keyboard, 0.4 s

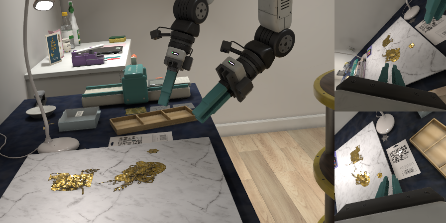R -40 337 1209, -36 90 -24, 8 29 95, 13. L 50 329 1034, -75 58 -31, 31 73 60, 13. Camera 464, -3 29 96, 100 9 0

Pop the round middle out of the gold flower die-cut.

R> d41 f8 w28 k13 e6 j5 L> a42 f1 w3 i8 q6 l4
